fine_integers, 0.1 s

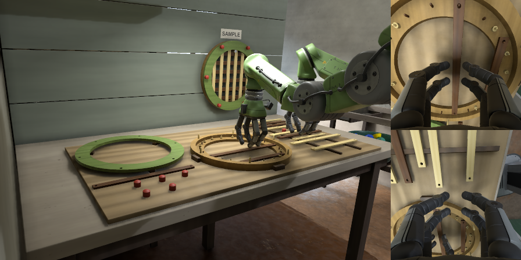R 462 -198 90, 0 0 -100, -97 26 0, 22, tips 18 -19 147, 18 19 146, -18 19 146, -18 -19 146. L 571 -46 53, 0 1 -100, -97 25 0, 23, tips 19 19 147, 18 -19 146, -18 -19 146, -18 20 147. Base. Camera 28 810 350, 66 -70 -25, -72 -69 3
46241,-19752,9016,-19140,24901,-16,2237,1834,-1929,14654,1842,1908,14631,-1842,1871,14622,-1842,-1932,14625,57104,-4620,5263,-19182,24724,130,2290,1850,1941,14654,1842,-1950,14633,-1842,-1933,14634,-1842,1953,14651,0,0,0

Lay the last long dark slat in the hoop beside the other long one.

46221,-19745,9025,-19146,24908,-23,2222,1834,-1927,14659,1842,1849,14642,-1842,1833,14633,-1842,-1893,14617,57183,-4354,7153,-18392,25329,141,2272,1850,1876,14686,1842,-1915,14623,-1842,-2002,14621,-1842,2014,14653,6,-2,-5
